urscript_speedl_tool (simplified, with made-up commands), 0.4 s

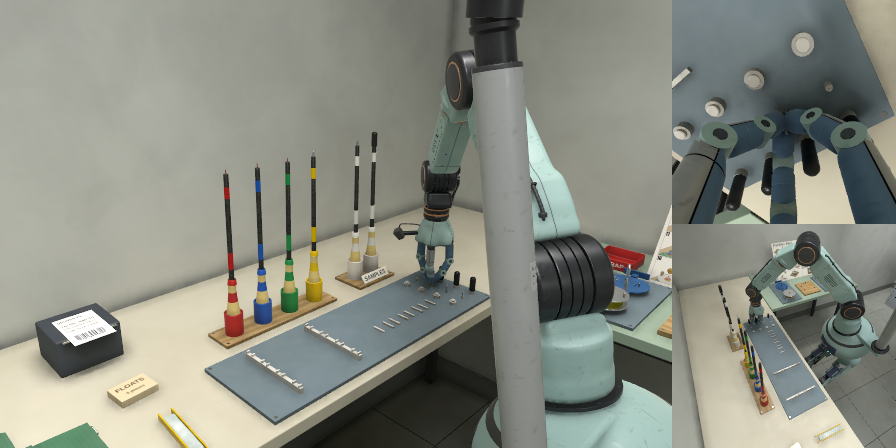R 240 573 1265, 0 100 0, 36 0 93, 0, tips 0 -7 146, 8 4 147, -8 4 147. Base. Camera 603, 0 33 94, 100 -1 0

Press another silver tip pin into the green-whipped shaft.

speedl(in_tool([0.054, -0.058, -0.132, 0.01, -0.01, -0.28]), a=5)
rq_move(255)
set_thumb([0.000, 0.000, 0.000])
set_index([0.000, 0.000, 0.000])
set_middle([0.000, 0.000, 0.000])
set_base([0.000, 0.000, 0.000])
